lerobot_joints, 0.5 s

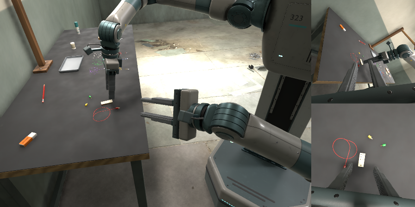R joints -21 99 8 107 -95 70 -126, 479 -623 53, 12 -11 -99, -55 -83 3, 65. L joints 53 -2 -56 87 -102 46 36, 576 -330 157, 1 -97 -26, -42 -24 88, 34. Torso joints 589. Camera 944 13 544, -62 -51 -60, -61 79 -4
{"right_j1.pos": -21.0, "right_j2.pos": 98.6, "right_j3.pos": 7.7, "right_j4.pos": 106.8, "right_j5.pos": -95.3, "right_j6.pos": 70.2, "right_j7.pos": -125.5, "right_grip.pos": 51, "left_j1.pos": 53.3, "left_j2.pos": -1.5, "left_j3.pos": -56.2, "left_j4.pos": 86.9, "left_j5.pos": -102.3, "left_j6.pos": 45.9, "left_j7.pos": 36.1, "left_grip.pos": 27, "t1.pos": 589.0}

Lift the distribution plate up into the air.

{"right_j1.pos": -28.1, "right_j2.pos": 101.9, "right_j3.pos": 10.4, "right_j4.pos": 103.2, "right_j5.pos": -88.0, "right_j6.pos": 67.4, "right_j7.pos": -129.1, "right_grip.pos": 33, "left_j1.pos": 53.3, "left_j2.pos": -1.5, "left_j3.pos": -56.1, "left_j4.pos": 87.0, "left_j5.pos": -102.3, "left_j6.pos": 45.9, "left_j7.pos": 36.1, "left_grip.pos": 27, "t1.pos": 589.0}
